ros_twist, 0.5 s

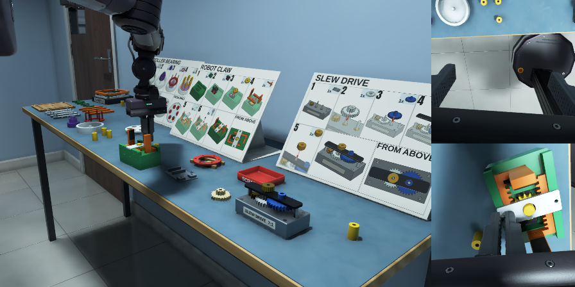R 461 82 73, 0 0 -100, -100 1 0, 5. L 348 376 383, 0 0 -100, 0 -100 0, 110. Base. Camera 82 -943 375, 49 82 -29, 86 -51 0

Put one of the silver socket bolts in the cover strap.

right_twist: {linear: {x: 0.000, y: 0.000, z: 0.004}, angular: {x: 0.01, y: -0.02, z: -2.17}}
right_gripper: {position: 0.000}
left_twist: {linear: {x: 0.000, y: 0.000, z: 0.000}, angular: {x: 0.00, y: 0.00, z: 0.00}}
left_gripper: {position: 0.110}
cmd_vel: {linear: {x: 0.000, y: 0.000}, angular: {z: 0.000}}
